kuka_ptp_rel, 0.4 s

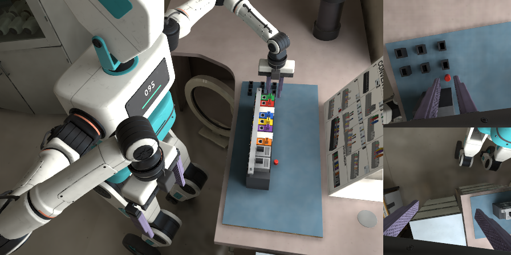R joints 139 57 -104 107 -56 108 -127, 360 -275 412, 0 0 -100, 0 100 0, 128. L joints 75 85 -95 106 83 -71 -51, 365 460 58, 0 0 -100, 96 29 0, 30. Torso joints 306. Base. Camera 658 -513 1138, -38 50 -78, 87 48 -11

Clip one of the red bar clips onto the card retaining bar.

L: PTP_REL {A1 -1.98, A2 -1.32, A3 -0.92, A4 -1.47, A5 -0.91, A6 2.76, A7 0.24}
